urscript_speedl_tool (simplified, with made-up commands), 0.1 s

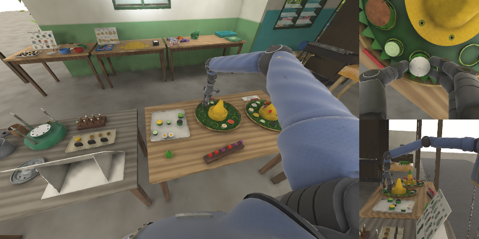R 253 710 903, 0 100 0, -53 0 -85, 42, tips 0 -33 176, 15 31 178, -15 31 178. Base. Camera 1550, 0 72 69, 100 0 0

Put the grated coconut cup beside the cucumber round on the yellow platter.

speedl(in_tool([-0.006, 0.002, 0.019, 0.00, 0.00, 0.00]), a=5)
rq_move(209)
set_thumb([0.000, 0.000, 0.000])
set_index([0.000, 0.000, 0.000])
set_middle([0.000, 0.000, 0.000])
set_base([0.000, 0.000, 0.00])
